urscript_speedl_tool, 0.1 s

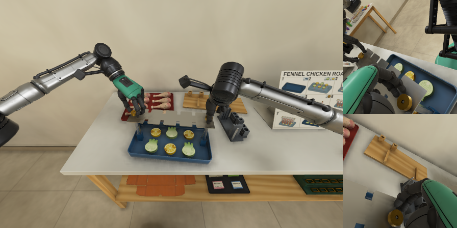R 147 317 350, 0 100 0, 37 0 93, 34, tips 14 22 124, 24 71 125, 6 71 125, -10 40 66, -22 40 59. L -151 315 382, 2 100 1, -87 1 50, 34, tips 15 -23 124, 24 -72 126, 6 -72 125, -10 -40 65, -21 -39 59. Base. Head 0 34. Camera 498, 0 65 76, 100 0 0

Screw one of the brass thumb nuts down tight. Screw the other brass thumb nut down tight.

speedl(in_tool([0.000, -0.004, 0.004, 0.02, 0.07, -1.97]), a=5) # right
rq_move(165) # right
set_thumb([0.000, 0.000, 0.000]) # right
set_index([0.000, 0.000, 0.000]) # right
set_middle([0.000, 0.000, 0.000]) # right
set_ring([0.000, 0.000, 0.000]) # right
set_little([0.000, 0.000, 0.000]) # right
speedl(in_tool([0.003, -0.001, -0.003, 0.01, 0.06, -2.06]), a=5) # left
rq_move(164) # left
set_thumb([0.000, 0.000, 0.000]) # left
set_index([0.000, 0.000, 0.000]) # left
set_middle([0.000, 0.000, 0.000]) # left
set_ring([0.000, 0.000, 0.000]) # left
set_little([0.000, 0.000, 0.000]) # left
set_base([0.000, 0.000, 0.00])
set_head([0.00, 0.00])
